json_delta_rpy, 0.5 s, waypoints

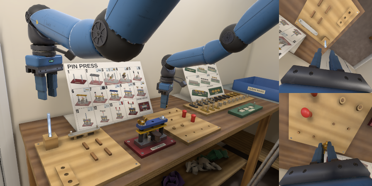R 622 -224 869, 0 0 -100, -47 88 0, 17. L 616 326 1005, 0 0 -100, -50 87 0, 28. Base. Camera 2 450 1204, 74 -60 -30, -61 -79 7

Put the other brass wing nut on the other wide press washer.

{"right": {"position": {"x": -79.7, "y": 85.4, "z": 39.7}, "rotation": {"roll": 0.0, "pitch": 0.2, "yaw": -28.2}, "grip": 0.00}, "left": {"position": {"x": 0.4, "y": 0.1, "z": 0.3}}, "base": {"forward": 0.0, "left": 0.1, "turn_left": 0.0}}
